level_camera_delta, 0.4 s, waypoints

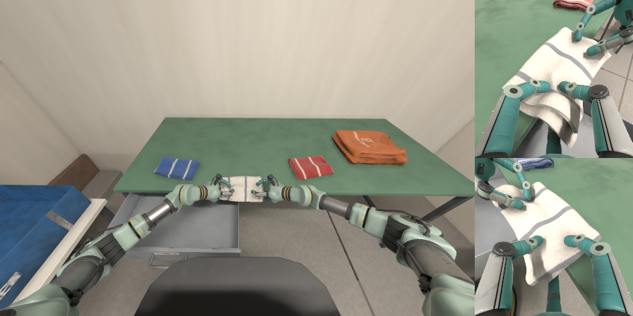R 99 644 471, -69 53 49, 71 39 59, 40, tips 0 -28 147, 24 13 147, -25 14 147. L -38 643 474, 70 52 49, 70 -39 -60, 18, tips 0 18 144, 14 -7 143, -15 -8 143. Base. Head 0 42. Camera 1463, 0 67 74, 100 0 0

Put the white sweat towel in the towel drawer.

R503498499496502501468t500516495i481490492m519489492 L497500499496498499482t500483492i480510489m520512488 B500500500
